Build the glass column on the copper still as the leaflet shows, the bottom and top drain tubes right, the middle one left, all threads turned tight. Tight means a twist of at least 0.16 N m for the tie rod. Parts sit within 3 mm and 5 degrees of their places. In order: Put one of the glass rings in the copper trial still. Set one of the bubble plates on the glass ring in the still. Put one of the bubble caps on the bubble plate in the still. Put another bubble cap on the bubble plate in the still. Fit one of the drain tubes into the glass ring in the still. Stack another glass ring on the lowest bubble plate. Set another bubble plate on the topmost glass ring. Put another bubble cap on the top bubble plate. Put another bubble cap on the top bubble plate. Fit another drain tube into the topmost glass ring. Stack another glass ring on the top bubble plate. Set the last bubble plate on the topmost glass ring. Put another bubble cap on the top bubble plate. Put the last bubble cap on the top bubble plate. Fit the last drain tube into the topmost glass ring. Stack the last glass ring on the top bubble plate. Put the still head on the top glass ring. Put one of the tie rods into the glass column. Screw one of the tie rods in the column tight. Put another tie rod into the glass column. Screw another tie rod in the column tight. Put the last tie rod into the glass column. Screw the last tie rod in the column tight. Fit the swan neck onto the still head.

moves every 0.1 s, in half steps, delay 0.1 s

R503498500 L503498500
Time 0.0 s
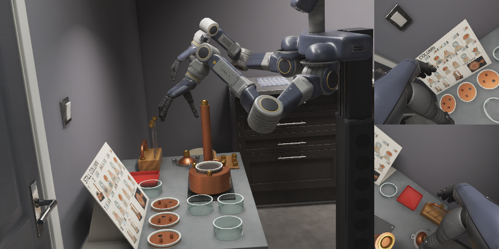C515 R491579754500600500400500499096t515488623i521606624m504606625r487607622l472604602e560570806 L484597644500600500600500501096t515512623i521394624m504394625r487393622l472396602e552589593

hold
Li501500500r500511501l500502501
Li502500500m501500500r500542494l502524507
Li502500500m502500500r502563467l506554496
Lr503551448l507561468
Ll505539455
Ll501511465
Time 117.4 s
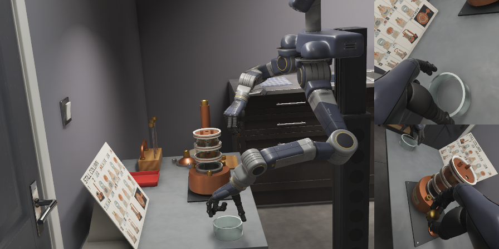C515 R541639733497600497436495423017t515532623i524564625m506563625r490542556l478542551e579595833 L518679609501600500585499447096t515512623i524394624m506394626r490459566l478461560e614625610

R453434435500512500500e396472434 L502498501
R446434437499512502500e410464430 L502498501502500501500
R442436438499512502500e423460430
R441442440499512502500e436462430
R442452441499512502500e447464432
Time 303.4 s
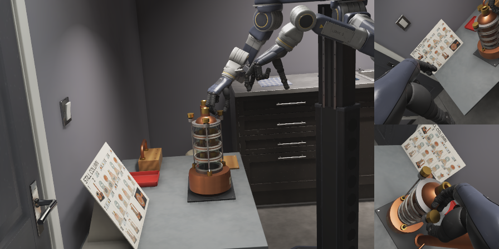C515 R523611714500600501415500448032t515524624i523570625m506571626r490540565l478539559e554581804 L557571616500600500596500472096t515512623i524394624m506394625r490459566l479461560e652550610

R502498501498404499500
R500498500498410499500
R498496499497416500500
R497496500497420500500e449438486
R497496500498420499500
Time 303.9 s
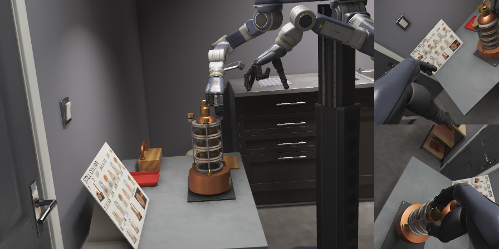C515 R524611715500600501488501401032t515524624i523570625m506571626r490540566l478539559e537552817 L557571616500600500596500472096t515512623i524394624m506394625r490459566l479461560e652550610

R501496498498418499500
R501498498497410500500
R503498497498400499500
R503498500500394500500e442490410
R503500500500392500500
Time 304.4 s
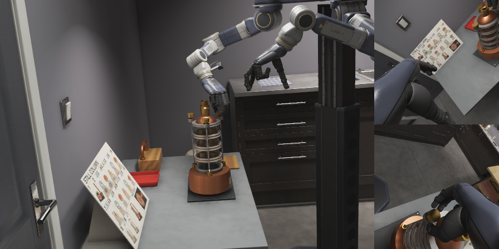C515 R523610715500600500567500425032t515524624i523570625m506571626r490540566l478539559e525550804 L557571616500600500596500472096t515512623i524394624m506394625r490459566l479461560e652550610

R501500498500392500500e451478396
R502498501500392500500e455460392
R503498503500392500500
R502500501500392500500e480472402
R502502501500392503500t500504501i500495500m501494500
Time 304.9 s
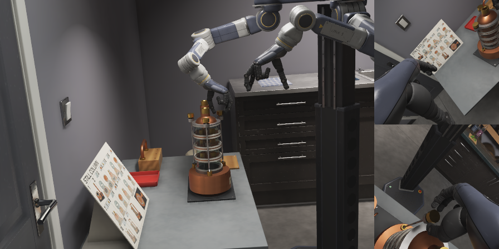C515 R523610714501600500598500520032t515524624i523570625m506571626r490540566l478539559e513542778 L557571616500600500596500472096t515512623i524394624m506394625r490459566l479461560e652550610

R502502501500392503500e494474420
R502502501500418500500t500504500i500495500m500494500
R500500500500462500500t500501500i500495500m500495500
R499502502t500512496i499495498m499494497r500500499l501500499
Rt501523492i499489496m499489495r500500497l501500497
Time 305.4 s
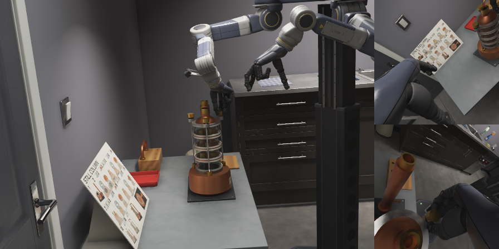C515 R523611714500600500554500584024t516527625i524566626m506565626r490540566l478539559e512537761 L557571615500600500596500472096t515512623i524394624m506394625r490459566l479461560e652550610

R499502502500526500500t503533486i498485494m499485492
R500500503500570500500t504533487i498484495m500485493r500500497e500516537
R500500506500600500500t505532487m500484493r500500497l501500498
R500500506500608500500i497483495l501501498e508524577
R500500506500608500500i497484494r500500497l500500498
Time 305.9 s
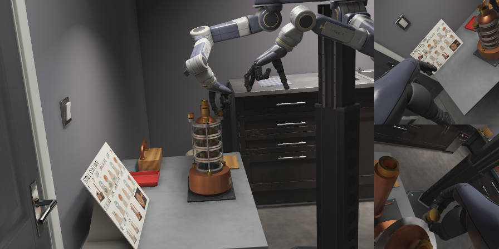C515 R523611714500600500585500552019t515530624i524564625m506564625r490540562l479539556e512540769 L557572615500600500596500472096t515512623i524394624m506394625r490459566l479461560e652550610

R502502507499608502500t504530488m499485493l500500498e522524595
R502502507499608502500t504527489i498486495m499486494r500501497l500500498
R503502505500608500500t505526491i498487496m500487495l500501498e542520603
R502500504500608500500t506525491i498488496
R502502504500608500500r499501499l500501499e553508592
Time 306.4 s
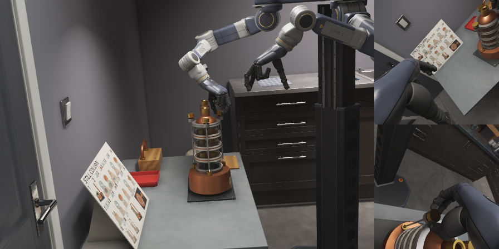C515 R523611714500600500588500453019t513530624i524564625m505564625r490541558l479540553e519546795 L557571616500600500596500472096t515512623i524394624m506394625r490459566l479461560e652550610

R503502505499602502500t505524492m500488495l500501499
R503502505499592502500t504523492r500501499e539488559
R505502504500584500500r500501499l500501499e534498544
R506502505500578500500t505523492e548542533
R507502504500578500500t505524491m499487494r500501499e563580522
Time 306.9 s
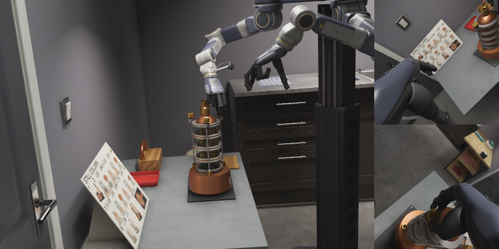C515 R523611715500600501515501401020t514530624i524565625m507564625r490542556l478541551e531546815 L557571616500600500596500472096t515512623i524394624m506394625r490459566l479461560e652550610

R507502504500582500500t506525491i498486496e566592503
R506502502500588500500e565600482
R504502501502592501500t506527490i497485495m500486494
R504502501502598501500t505527490
R503500500502606501500
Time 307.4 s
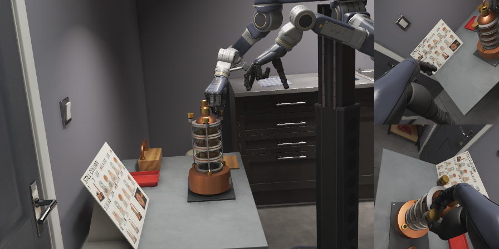C515 R523611715501600500438500421020t515530624i524565625m506564625r490543556l478542551e549571813 L557571616500600500596500472096t515512623i524394624m506394625r490459566l479461560e652550610

R501500498502602501500t504526490
R501500498502596501500
R503500500502576501500t503515496i499492498m499493498
R504500501500538500500t501502500i501500500m500499500
Rt501499500i500502500m500502500
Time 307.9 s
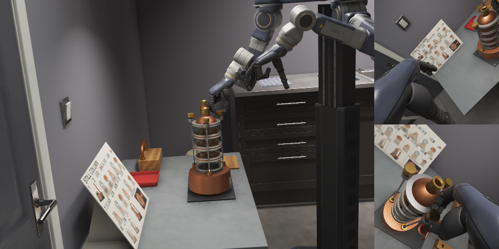C515 R523611714500600500400500499020t515529624i523564625m506564625r490543556l478542551e561593786 L557571616500600500596500472096t515512623i524394624m506394625r490459566l479461560e652550610

Rt501498500i500503500m501503500
Rt501497500i499504500m500504500
Rt500497500i500504500m500504500
Ri500502500
Rt500498500r500500503l500499503
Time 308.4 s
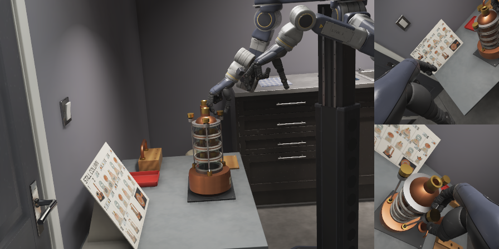C515 R524611714500600500400500503029t515525624i524569625m506569625r490543556l478542551e562593784 L557571616500600500596500472096t515512623i524394624m506394625r490459566l479461560e652550610

Rr500499503
Rr500498507l501498506
Rr500499504l500499503
Rr500500504l500500503
Rr500500502l500500502
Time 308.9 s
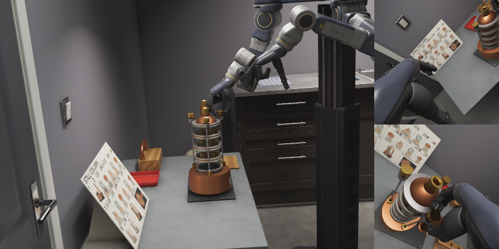C515 R524611714500600500400500503032t515524624i524570625m506570625r490541562l478540556e562593784 L557571616500600500596500472096t515512623i524394624m506394625r490459566l479461560e652550610

R500498503500480500500e478486526
R499496502500442500500r500500502e460460576
R499498504500412500500l501500501
R502498507500398500500r500500502
R503498505498394499500r500499501
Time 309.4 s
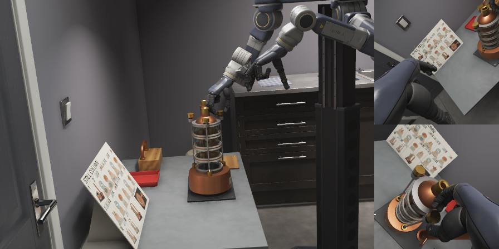C515 R523611714500600501407500464032t515523624i524570625m506570625r490541565l478540558e555585798 L557571615500600500596500472096t515512623i524394624m506394625r490459566l479461560e652550610

R505498504498398499500l500499501
R502498501498404499500
R500496500497410500500
R498496499496418499500
R497496500498420499500
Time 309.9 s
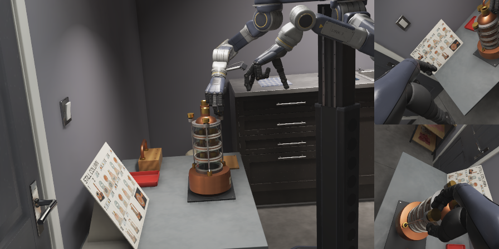C515 R524611715500600502475501403032t515523624i524570625m506570625r490540566l479539560e540557817 L557571616500600500596500472096t515512623i524394624m506394625r490459566l479461560e652550610

R497496500497418500500
R500498497497418500500
R501498498498410499500
R503498500498398499500
R501498498498394499500e446494412
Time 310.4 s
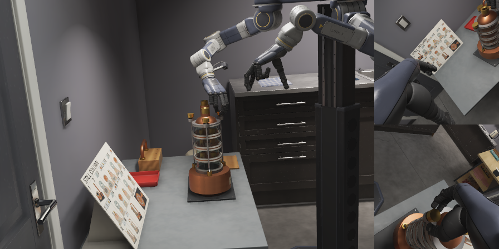C515 R523611715499600501544501410032t515523624i524570625m506570625r490540566l479539560e527549808 L557571616500600500596500472096t515512623i524394624m506394625r490459566l479461560e652550610

R501498498500392500500
R503498500502392501500e453480395
R503500500502392501500e458464392
R502500501500392500500e467458394
R502498501500392500500t500501500m500499500
